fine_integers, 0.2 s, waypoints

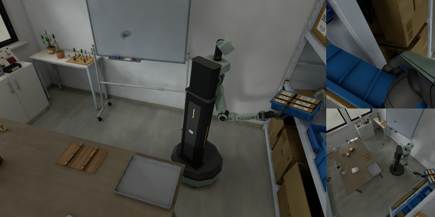R 502 -529 189, 84 -27 47, 41 -26 -87, 98, tips 19 1 149, 27 118 150, 5 118 150, -16 117 145. Base. Camera -1325 -822 1334, 54 57 -62, 74 -68 2
50151,-52917,18861,-8065,9693,-17745,9790,1929,103,14913,2732,11796,14968,487,11810,14961,-1599,11696,14537,0,0,0

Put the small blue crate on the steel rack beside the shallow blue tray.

51030,-55113,18983,-7981,9330,-17735,8301,1953,3317,14820,2706,8608,15133,553,9996,14962,-1527,10770,14620,4,0,-3
